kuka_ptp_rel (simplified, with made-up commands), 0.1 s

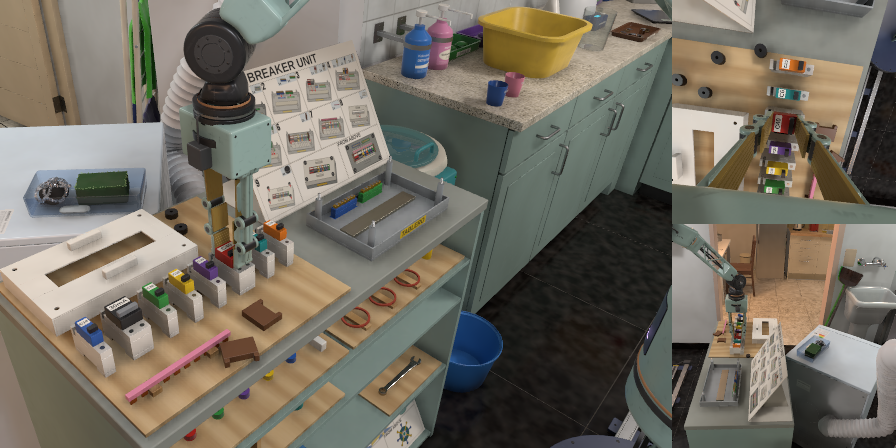R joints -37 47 89 0 44 126, 727 517 918, 0 0 -100, -100 0 0, 43. Torso joints 126. Base. Camera 85 1038 1511, 52 -65 -55, -75 -65 6

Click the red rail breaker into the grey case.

PTP_REL {A1 0.00, A2 -0.29, A3 -0.19, A4 0.00, A5 0.51, A6 0.00}
GRIP(30.7)
